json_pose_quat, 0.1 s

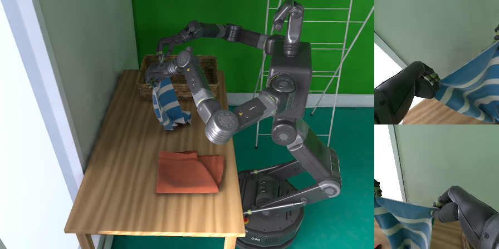R 605 14 372, 19 65 -74, 93 12 35, 0, tips 16 38 125, 22 50 126, 3 46 124, -13 47 122, -27 49 110. L 556 235 369, 33 -17 -93, -94 -5 -33, 0, tips 15 -46 121, 20 -61 126, 4 -58 125, -12 -52 122, -28 -54 109. Base. Camera 99 1342 1080, 21 -75 -62, -96 -27 0
{"right": {"position": [0.605, 0.014, 0.372], "rotation": [0.130, -0.571, -0.737, -0.337], "gripper": 0.000, "thumb": [0.016, 0.038, 0.125], "index": [0.022, 0.050, 0.126], "middle": [0.003, 0.046, 0.124], "ring": [-0.013, 0.047, 0.122], "little": [-0.027, 0.049, 0.110]}, "left": {"position": [0.556, 0.235, 0.369], "rotation": [0.058, -0.702, 0.687, -0.181], "gripper": 0.000, "thumb": [0.015, -0.046, 0.121], "index": [0.020, -0.061, 0.126], "middle": [0.004, -0.058, 0.125], "ring": [-0.012, -0.052, 0.122], "little": [-0.028, -0.054, 0.109]}, "base": [0.000, 0.000, 0.000]}

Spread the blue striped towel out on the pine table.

{"right": {"rotation": [0.130, -0.572, -0.736, -0.337], "thumb": [0.019, 0.073, 0.107], "index": [0.019, 0.029, 0.115], "middle": [0.005, 0.040, 0.120]}, "left": {"thumb": [0.019, -0.067, 0.110], "index": [0.020, -0.042, 0.119], "middle": [0.005, -0.049, 0.121]}}
